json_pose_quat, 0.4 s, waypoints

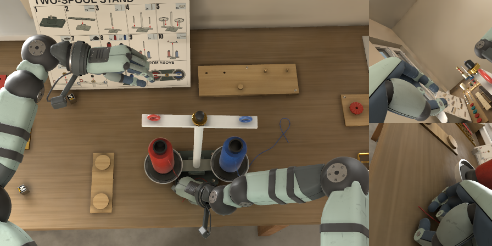R 405 37 758, 0 0 -100, 54 84 0, 6, tips 14 26 90, 15 53 91, 5 36 62, -8 34 55. L 555 112 1188, -13 -71 -69, -1 70 -72, 6, tips 13 -26 104, 13 -52 105, 5 -37 63, -8 -34 56. Base. Camera 191 34 1935, 35 0 -94, -1 -100 -1
{"right": {"position": [0.405, 0.037, 0.758], "rotation": [0.001, -0.282, -0.959, 0.000], "gripper": 0.006, "thumb": [0.014, 0.026, 0.090], "index": [0.015, 0.053, 0.091], "middle": [0.005, 0.036, 0.062], "ring": [-0.008, 0.034, 0.055]}, "left": {"position": [0.555, 0.112, 1.188], "rotation": [0.062, -0.021, -0.919, 0.389], "gripper": 0.006, "thumb": [0.013, -0.026, 0.104], "index": [0.013, -0.052, 0.105], "middle": [0.005, -0.037, 0.063], "ring": [-0.008, -0.034, 0.056]}, "base": [0.000, 0.000, 0.000]}

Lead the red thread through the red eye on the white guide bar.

{"right": {"position": [0.405, 0.037, 0.757], "gripper": 0.000, "thumb": [0.014, 0.031, 0.090], "index": [0.015, 0.046, 0.091], "middle": [0.005, 0.036, 0.061], "ring": [-0.008, 0.034, 0.054]}}
